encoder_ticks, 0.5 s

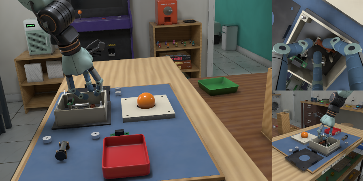R joints 3 20 113 33 30 58, 482 41 83, 22 25 -94, 6 -97 -25, 22, tips 0 -19 147, 17 10 146, -16 9 147. Torso joints 256. Base. Camera 583 -799 388, 4 94 -35, 100 -7 -6
2081,2278,3334,2424,2385,2706,22,0,-19,147,17,10,146,-16,9,147,256,0,0,2048

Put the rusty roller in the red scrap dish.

2084,2336,3343,2509,2338,2612,22,0,-19,147,17,10,146,-17,10,146,256,0,0,2048
